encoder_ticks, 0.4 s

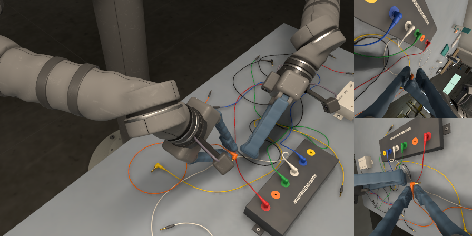R joints 76 17 -83 69 127 -75 39, 599 67 64, -9 60 -80, 41 -71 -58, 5. L joints 48 46 -55 98 98 -52 94, 619 111 71, 40 -71 -58, 53 -34 78, 14. Camera 923 -159 594, -62 23 -75, 36 93 0
2911,2247,1106,2835,3494,1193,2490,5,2593,2575,1423,3168,3165,1456,3118,14

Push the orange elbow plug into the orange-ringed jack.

2911,2247,1105,2835,3494,1193,2490,0,2614,2543,1411,3146,3170,1414,3012,14
